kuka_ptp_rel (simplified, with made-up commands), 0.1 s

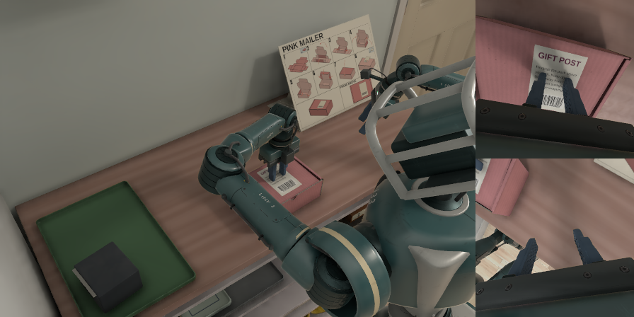R joints 85 74 -74 112 -80 78 -6, 445 -286 163, 24 34 -91, 70 -71 -7, 60. L joints 101 12 -106 83 -78 77 72, 482 6 85, 2 -1 -100, 5 -100 1, 29. Torso joints 370. Base. Camera -245 635 1021, 61 -41 -68, -56 -83 0

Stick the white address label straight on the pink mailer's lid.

R: PTP_REL {A1 0.03, A2 0.07, A3 0.03, A4 0.11, A5 0.01, A6 0.01, A7 0.04}
L: PTP_REL {A1 0.49, A2 0.10, A3 0.32, A4 0.15, A5 0.34, A6 0.46, A7 0.02}
L: GRIP(28.4)
